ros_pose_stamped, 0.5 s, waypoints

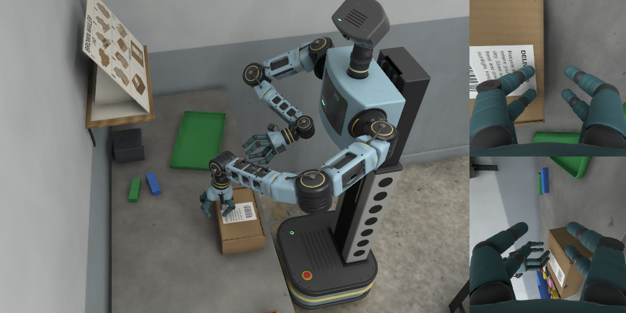R 385 -32 137, 93 9 -35, -35 -2 -94, 49, tips 19 -33 131, 19 33 131, -19 33 131, -19 -33 131. L 547 157 91, 13 0 -99, 99 -4 13, 38, tips 19 29 131, 19 -25 131, -19 -24 131, -19 28 131. Base. Camera 650 1031 1249, -13 -69 -72, -98 20 -1
right_pose: {position: {x: 0.3854, y: -0.0320, z: 0.1370}, orientation: {x: -0.605, y: 0.556, z: -0.382, w: 0.424}}
right_gripper: {position: 0.0491}
right_thumb: {thumb_x: 0.0187, thumb_y: -0.0328, thumb_z: 0.1309}
right_index: {index_x: 0.0186, index_y: 0.0325, index_z: 0.1312}
right_middle: {middle_x: -0.0186, middle_y: 0.0332, middle_z: 0.1312}
right_ring: {ring_x: -0.0186, ring_y: -0.0326, ring_z: 0.1310}
left_pose: {position: {x: 0.5472, y: 0.1567, z: 0.0914}, orientation: {x: 0.718, y: 0.693, z: 0.047, w: 0.048}}
left_gripper: {position: 0.0375}
left_thumb: {thumb_x: 0.0187, thumb_y: 0.0292, thumb_z: 0.1313}
left_index: {index_x: 0.0186, index_y: -0.0245, index_z: 0.1305}
left_middle: {middle_x: -0.0186, middle_y: -0.0240, middle_z: 0.1306}
left_ring: {ring_x: -0.0186, ring_y: 0.0283, ring_z: 0.1310}
base: {forward: 0.0000, left: 0.0000, turn_left: 0.000}

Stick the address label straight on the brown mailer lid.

right_pose: {position: {x: 0.3854, y: -0.0322, z: 0.1370}, orientation: {x: -0.605, y: 0.555, z: -0.382, w: 0.424}}
right_gripper: {position: 0.0493}
right_thumb: {thumb_x: 0.0188, thumb_y: -0.0329, thumb_z: 0.1309}
right_index: {index_x: 0.0186, index_y: 0.0327, index_z: 0.1309}
right_middle: {middle_x: -0.0186, middle_y: 0.0333, middle_z: 0.1311}
right_ring: {ring_x: -0.0186, ring_y: -0.0330, ring_z: 0.1307}
left_pose: {position: {x: 0.5366, y: 0.2028, z: 0.1451}, orientation: {x: 0.717, y: 0.693, z: 0.048, w: 0.048}}
left_gripper: {position: 0.0507}
left_thumb: {thumb_x: 0.0188, thumb_y: 0.0333, thumb_z: 0.1313}
left_index: {index_x: 0.0186, index_y: -0.0342, index_z: 0.1313}
left_middle: {middle_x: -0.0186, middle_y: -0.0344, middle_z: 0.1314}
left_ring: {ring_x: -0.0186, ring_y: 0.0332, ring_z: 0.1309}
base: {forward: -0.0001, left: 0.0001, turn_left: 0.000}
